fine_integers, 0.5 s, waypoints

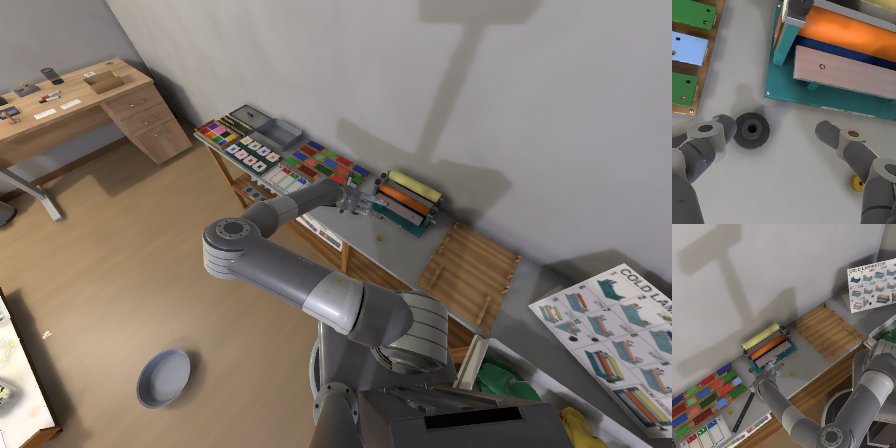R 628 -8 101, 38 -55 -74, -64 -74 23, 75, tips 0 -58 176, 30 124 157, 0 40 178, -30 122 159. Base. Camera 10 151 897, 54 -5 -84, -8 -100 0
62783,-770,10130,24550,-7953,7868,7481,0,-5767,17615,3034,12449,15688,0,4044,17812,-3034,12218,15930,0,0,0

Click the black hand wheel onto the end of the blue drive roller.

63000,4115,7370,22669,-12763,9371,4428,0,-3737,17616,3034,12453,15683,0,2929,17812,-3034,12499,15657,-1,0,0
